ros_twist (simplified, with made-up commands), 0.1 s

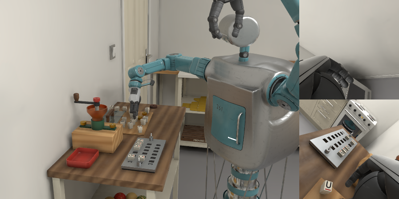R 386 -383 943, 0 1 -100, 60 80 1, 16, tips 15 25 124, 15 69 125, 7 43 74. L 451 300 1406, 0 0 -100, -100 0 0, 45, tips 15 -17 124, 21 -77 125, 4 -77 125. Base. Camera 985 899 1471, -45 -84 -30, -89 47 1

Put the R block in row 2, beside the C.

right_twist: {linear: {x: -0.057, y: -0.077, z: -0.007}, angular: {x: 0.04, y: 0.01, z: 0.71}}
right_gripper: {position: 0.017}
right_thumb: {thumb_x: 0.000, thumb_y: 0.000, thumb_z: 0.000}
right_index: {index_x: 0.000, index_y: 0.000, index_z: 0.000}
right_middle: {middle_x: 0.000, middle_y: 0.000, middle_z: 0.000}
left_twist: {linear: {x: 0.000, y: 0.000, z: 0.000}, angular: {x: 0.00, y: 0.00, z: 0.00}}
left_gripper: {position: 0.045}
left_thumb: {thumb_x: 0.000, thumb_y: 0.000, thumb_z: 0.000}
left_index: {index_x: 0.000, index_y: 0.000, index_z: 0.000}
left_middle: {middle_x: 0.000, middle_y: 0.000, middle_z: 0.000}
cmd_vel: {linear: {x: 0.000, y: 0.000}, angular: {z: 0.00}}
